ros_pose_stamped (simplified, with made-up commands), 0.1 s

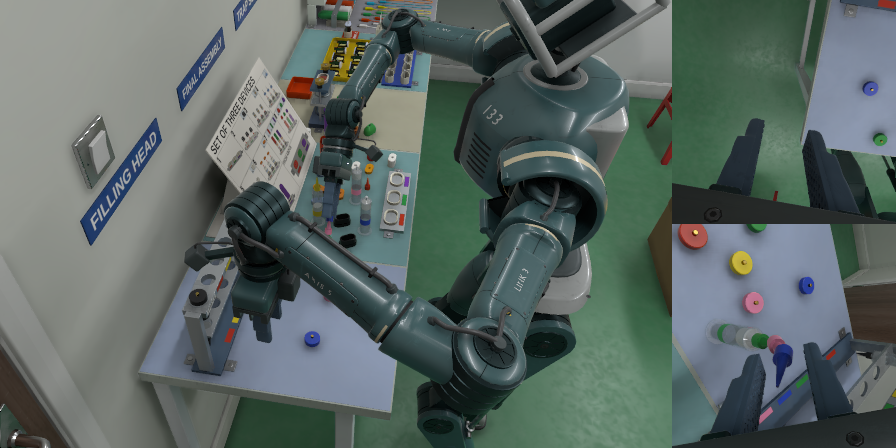R 403 9 174, 2 67 -75, 10 74 66, 32. L 418 418 325, 1 0 -100, -9 -100 0, 32. Base. Camera 244 899 991, 12 -72 -69, -99 -16 0
right_pose: {position: {x: 0.4025, y: 0.0093, z: 0.1736}, orientation: {x: -0.049, y: -0.933, z: -0.357, w: 0.006}}
right_gripper: {position: 0.0321}
left_pose: {position: {x: 0.4179, y: 0.4179, z: 0.3245}, orientation: {x: -0.999, y: 0.046, z: -0.005, w: 0.001}}
left_gripper: {position: 0.0323}
base: {forward: 0.0000, left: 0.0000, turn_left: 0.000}

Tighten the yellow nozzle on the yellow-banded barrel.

right_pose: {position: {x: 0.4050, y: -0.0174, z: 0.1909}, orientation: {x: -0.049, y: -0.939, z: -0.340, w: 0.006}}
right_gripper: {position: 0.0401}
left_pose: {position: {x: 0.4176, y: 0.4175, z: 0.3249}, orientation: {x: -0.999, y: 0.046, z: -0.005, w: 0.002}}
base: {forward: 0.0000, left: -0.0002, turn_left: 0.000}
